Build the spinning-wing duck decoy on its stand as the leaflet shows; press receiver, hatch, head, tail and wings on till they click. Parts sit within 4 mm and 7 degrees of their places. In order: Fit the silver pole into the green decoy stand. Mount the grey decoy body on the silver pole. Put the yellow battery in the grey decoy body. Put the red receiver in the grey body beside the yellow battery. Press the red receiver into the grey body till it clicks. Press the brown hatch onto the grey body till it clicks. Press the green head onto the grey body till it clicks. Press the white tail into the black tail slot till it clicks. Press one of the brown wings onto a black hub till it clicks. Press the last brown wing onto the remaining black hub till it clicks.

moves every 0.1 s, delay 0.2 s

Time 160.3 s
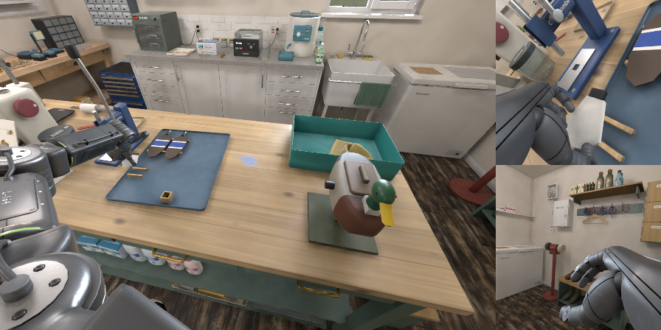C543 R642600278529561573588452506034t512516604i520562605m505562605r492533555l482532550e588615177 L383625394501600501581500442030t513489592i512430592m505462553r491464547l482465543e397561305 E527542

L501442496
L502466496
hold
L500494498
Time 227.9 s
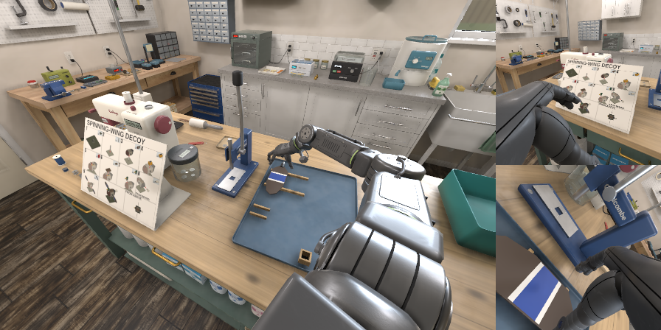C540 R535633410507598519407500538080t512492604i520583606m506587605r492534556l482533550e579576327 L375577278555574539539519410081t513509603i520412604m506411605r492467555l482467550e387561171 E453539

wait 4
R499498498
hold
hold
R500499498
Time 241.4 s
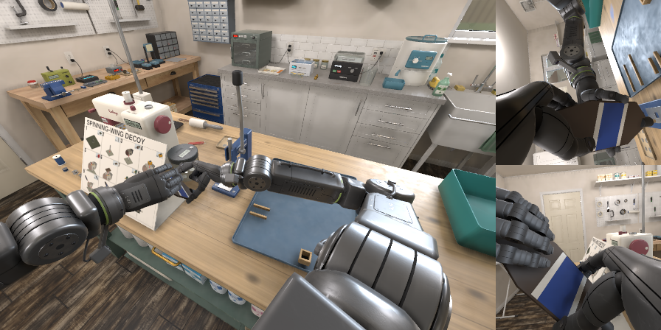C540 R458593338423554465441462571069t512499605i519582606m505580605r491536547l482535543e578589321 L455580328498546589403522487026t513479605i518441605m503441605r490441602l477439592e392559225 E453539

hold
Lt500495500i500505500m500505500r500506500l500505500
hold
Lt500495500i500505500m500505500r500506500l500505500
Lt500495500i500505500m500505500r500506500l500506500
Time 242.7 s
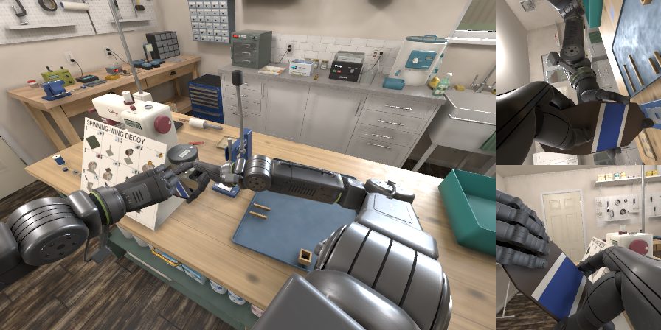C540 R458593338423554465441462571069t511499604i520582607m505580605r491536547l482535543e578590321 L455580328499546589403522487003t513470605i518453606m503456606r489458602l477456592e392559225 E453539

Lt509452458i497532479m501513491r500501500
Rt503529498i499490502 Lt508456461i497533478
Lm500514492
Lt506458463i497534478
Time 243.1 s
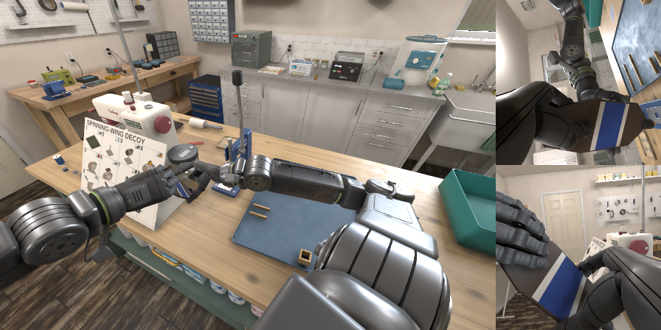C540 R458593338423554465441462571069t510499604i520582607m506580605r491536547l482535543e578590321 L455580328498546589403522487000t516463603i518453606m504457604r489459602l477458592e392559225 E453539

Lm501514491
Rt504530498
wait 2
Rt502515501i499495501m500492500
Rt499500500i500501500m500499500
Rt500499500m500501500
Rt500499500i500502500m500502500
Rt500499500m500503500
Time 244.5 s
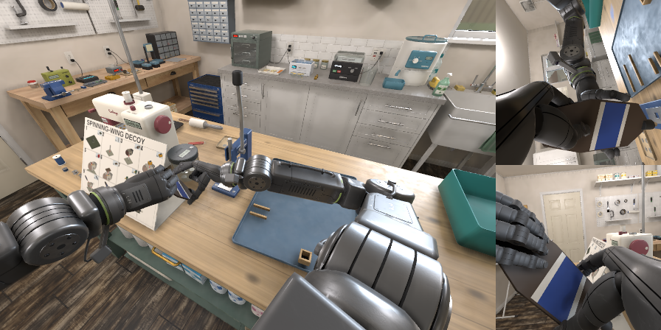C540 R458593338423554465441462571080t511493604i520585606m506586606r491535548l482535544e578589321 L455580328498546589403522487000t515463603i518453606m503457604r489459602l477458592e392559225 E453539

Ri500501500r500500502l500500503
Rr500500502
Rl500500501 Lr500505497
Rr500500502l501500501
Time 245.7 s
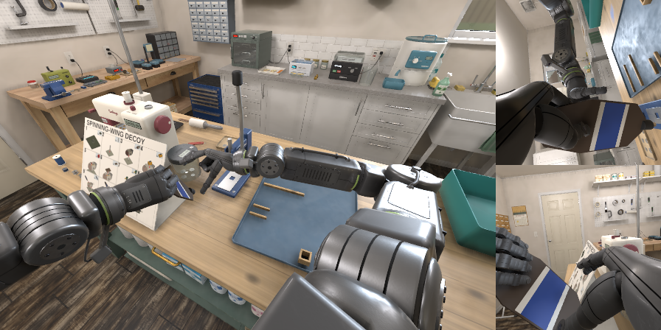C540 R467583344424554464440463571081t512490603i520588605m506588606r491534556l482533550e585578320 L455580328499546589403522487000t515464603i518453606m503457604r489461602l477458592e392559225 E453539

R507415494
R507415490501499501500
R508415487502501502500 Lt504459466r501506497
R509415485502503503500 L501499497
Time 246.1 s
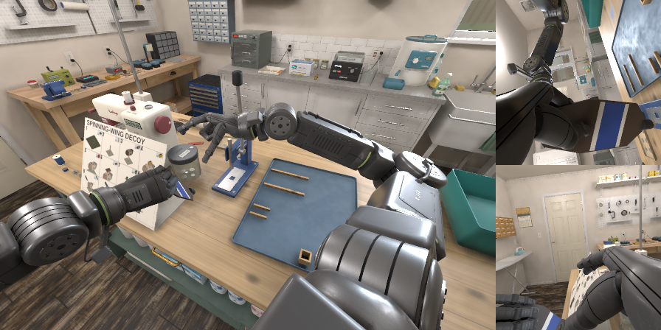C540 R470557343426555461438465570081t512490603i520588605m506588606r491534556l482533550e584571324 L455580328498546589403522487000t515464603i518453606m503457604r490461602l477458592e392559225 E453539

R508428485502503503500
R505453489 Lr501504498
R503476493
hold
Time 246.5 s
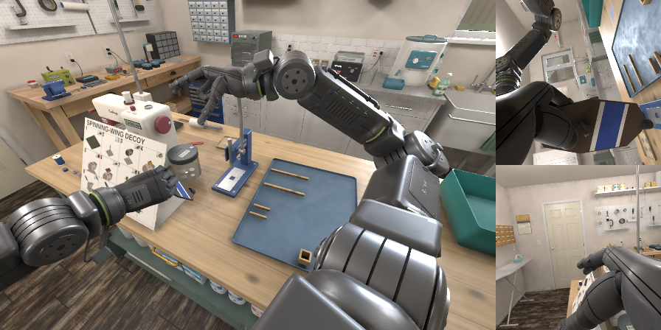C540 R472535340424554464440462571081t512490603i520588605m506588605r491534556l482533550e582561327 L455580328498546589403522487000t515464603i518453606m503457604r490461602l477458592e392560225 E453539

hold
hold
hold
B498500497
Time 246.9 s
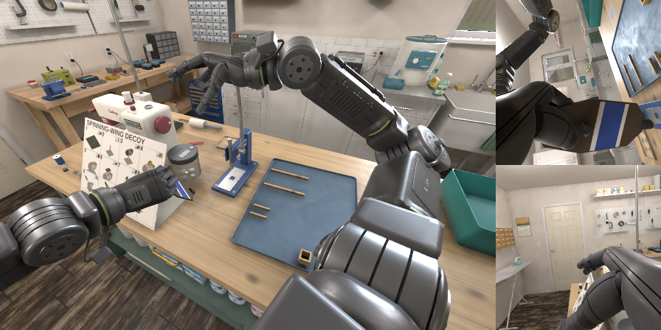C540 R473533339423554465441462571081t512490603i520588605m506588605r491534556l482533550e582560327 L455580328498546589403522487000t515464603i518453606m503457604r490461602l477458592e392560225 E453539

Lt503459467r501505497 B494500489
B488499477
B481499464
B474499453
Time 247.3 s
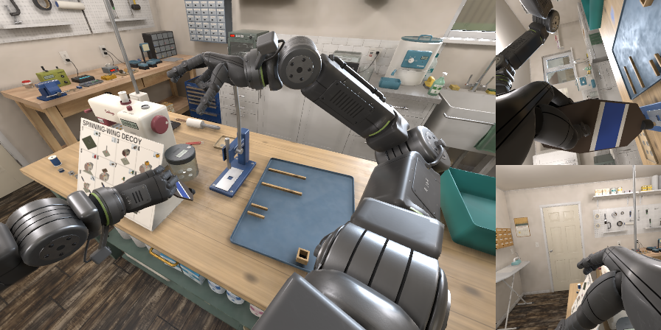C540 R473533339423554465441462571081t512490603i520588605m506588605r491534556l482533550e583561327 L455580328499546589403522487000t514464603i518453606m503457604r490461602l477458592e393560224 E453539

B469499443
B465499435
B461499428
B458500423
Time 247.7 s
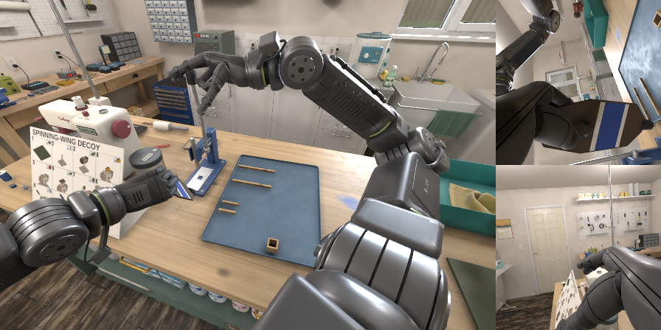C540 R473532339423553465441462571081t512490603i520588605m506588605r491534556l482533550e582561327 L455580328499546589403522487000t514464603i518453606m503457604r490461602l477458592e392560224 E453539

B457500420
B457500419
B458499421
B459499424
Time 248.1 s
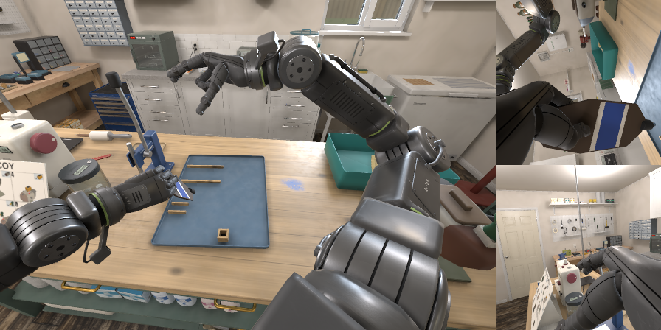C540 R473533339423553465441462571081t512490603i520588605m506588605r491534556l482533550e581560327 L455580328498546589403522487000t514464603i518453606m503457604r490461602l477458592e392560225 E453539

B462499430
B466500437
Li497535475r501506496 B471500446
B477499456
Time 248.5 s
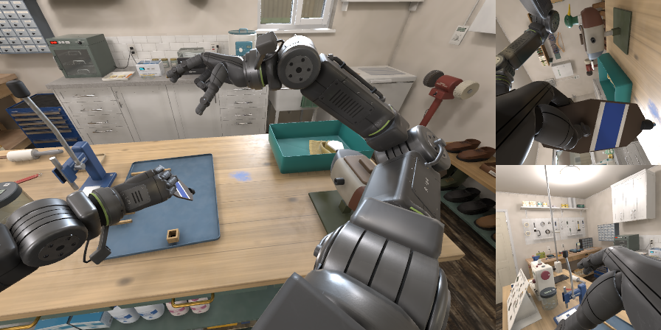C540 R472532339423553465441462571081t512490603i520588605m506588605r491534556l482533550e581560327 L455580328498546589403522487000t514464603i518453606m503457604r490461602l477458592e391559225 E453539

Lr502505497 B483499467
Li497535475r502502499 B489499480
Lr502503498 B496499491
Lr502508495 B502492492
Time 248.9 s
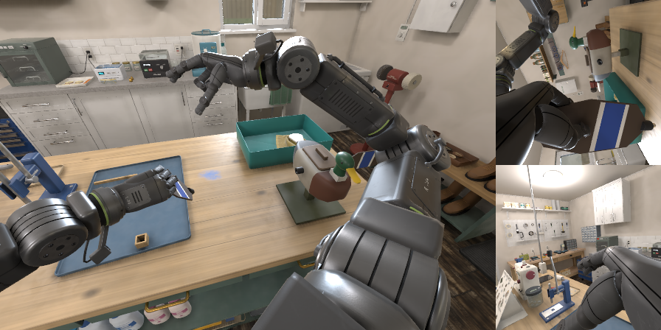C540 R472533340423553465441462571081t512490603i520588605m506588605r491534556l482533550e581560328 L454580328498546589403522487000t514464603i518453606m503457604r490461601l477458592e391559225 E453539

B506481483
Lr500506496 B509468470
Lr498504497 B511457460
B512450453
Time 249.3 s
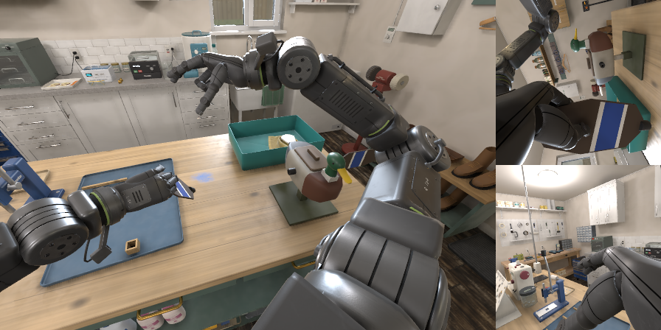C539 R473532340424554465440462571081t512490603i520588605m506588605r491534556l482533550e584560329 L455580329499546589403523487000t515464603i518453606m503458603r492462601l477458592e394560227 E453539

B513446449
Lr501505497 B513446449
B512450453
B510458460
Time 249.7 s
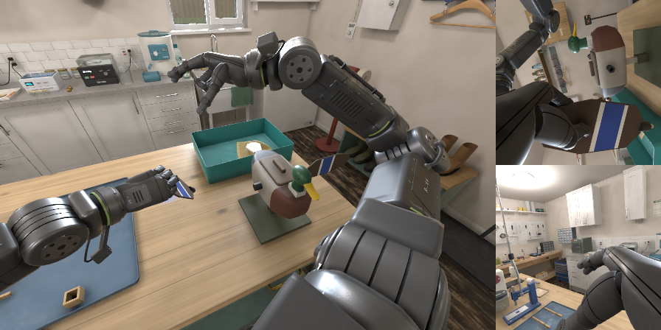C540 R473533339423553465441462571081t512490603i520588605m506588605r491534556l482533550e581561326 L455580328498546589403522487000t515464603i518453606m503458603r490462600l477458592e392560224 E453539

B508468470
B506480481
hold
hold
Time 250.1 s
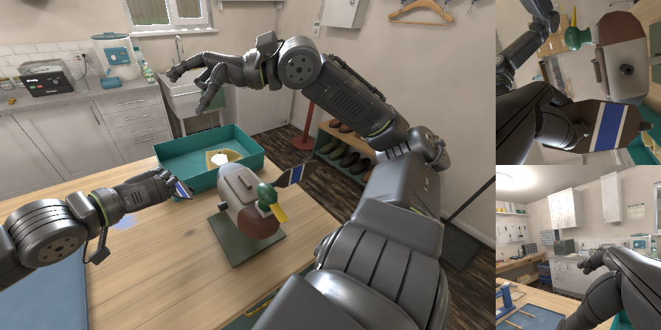C540 R472533339423553464441462571081t512490603i520588605m506588605r491534556l482533550e580560326 L454580327498546589403522487000t515464603i518453606m503458603r489462600l477458592e390559223 E453539

hold
hold
Lt503458466i497536474
hold
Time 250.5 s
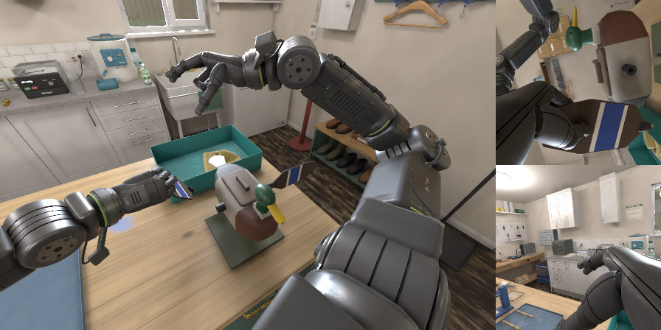C539 R472532339423554465441462571081t512490603i520588605m506588605r491534556l482533550e582560328 L455580328499546589403522487000t515464603i518453606m503458603r489462600l477458592e393560226 E453539

hold
hold
hold
hold
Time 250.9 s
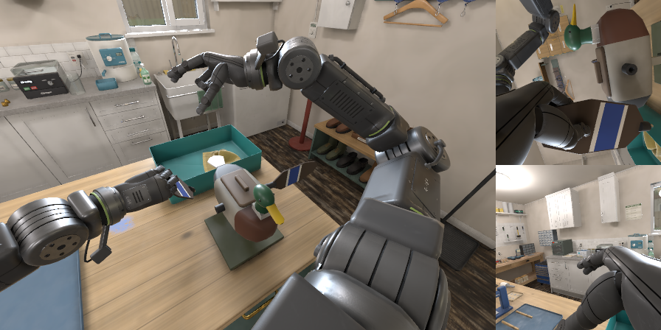C540 R472533339423553465441462571081t512490603i520588605m506588605r491534556l482533550e581560327 L455580328498546589403522487000t515464603i518453606m503458603r489462600l477458592e392560225 E453539

hold
hold
L496505494496498491500
L490510488491495481500
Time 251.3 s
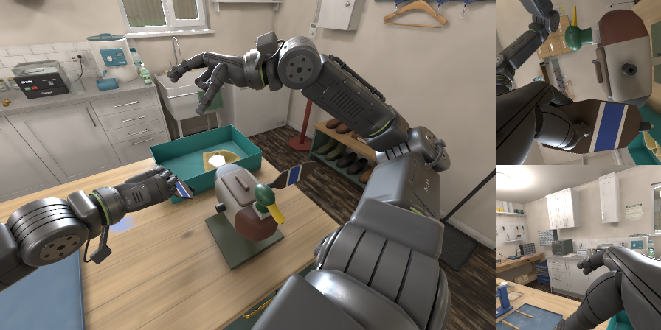C540 R473533339423553465441462571081t512490603i520588605m506588605r491534556l482533550e582561327 L455580328498546589403522487000t515464603i518453606m503458603r489462600l477458592e392560225 E453539

L485514483487493473500
L484515482486492470500e494533477
L484517482486491469500e496539476
L485517483486491469500e499546475
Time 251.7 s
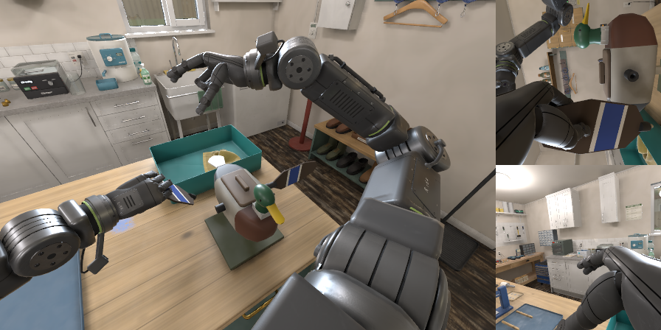C540 R472533339423554465441462571081t512490603i520588605m506588605r491534556l482533550e582560327 L451584324505555583412541478000t515464603i518453606m503458603r489462600l477458592e390564220 E453539

L485517483486490469500e500540474
L485517483486490469500
L486517483486489469500
L486517483486489469500
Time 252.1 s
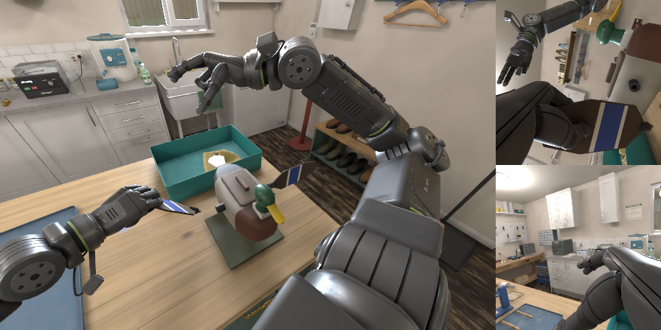C540 R473533339423553465441462571081t512490603i520588605m506588605r491534556l482533550e582561327 L447590319517564575432563462000t515464603i518453606m503458603r489462600l477458592e390577212 E453539

L487517484486489469500
L487517484486489469500
L488517485486488469500r502504498
L489516486486488470500
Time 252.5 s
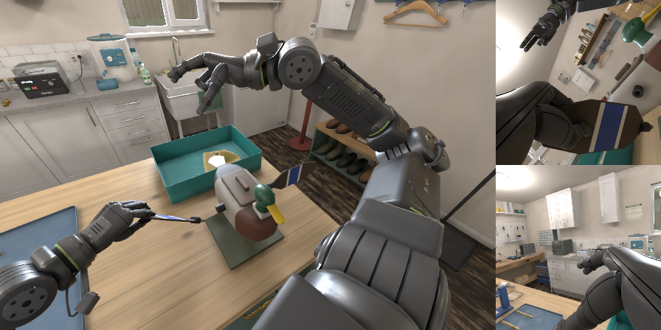C540 R473533340423554465441462571081t512490603i520588605m506588605r491534556l482533550e582561327 L443596315530567568461574445000t515464603i518453606m503458603r489462600l477458592e391585204 E453539

L491516487487488470500
L492515488487488469500
L493515489487487469500r500503498
L495514490487487469500
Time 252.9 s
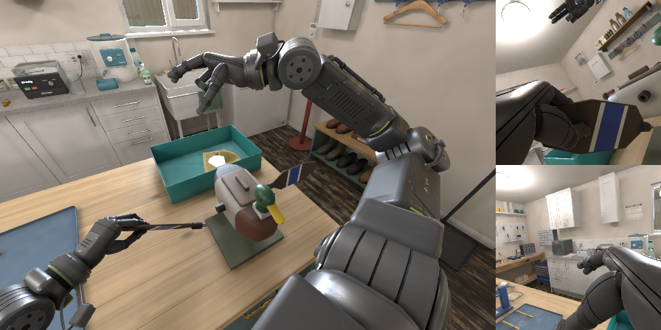C540 R473533340423554465441462571081t512490603i520588605m506588605r491534556l482533550e582561327 L441601311544565563492572431000t515464603i518453606m503458603r491462601l477458592e397599197 E453539

L496513491488487469500
L498512492488487468500
L500511494489488468500
L501510495490488470500
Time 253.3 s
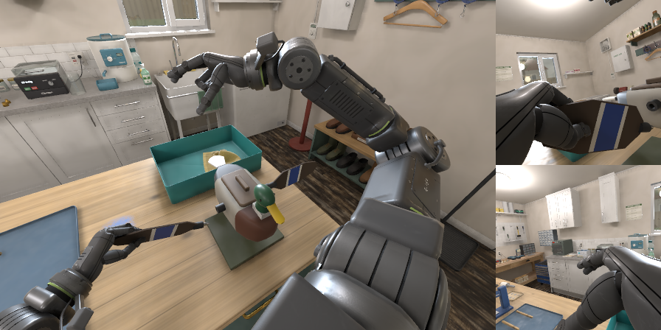C540 R473533340423554465441462571081t512490603i520588605m506588605r491534556l482533550e582561327 L440605308556556561524559423000t515464603i518453606m503458603r490461600l477458592e407612192 E453539

L501507497493491478500
hold
L500501498
L500500498499499498500
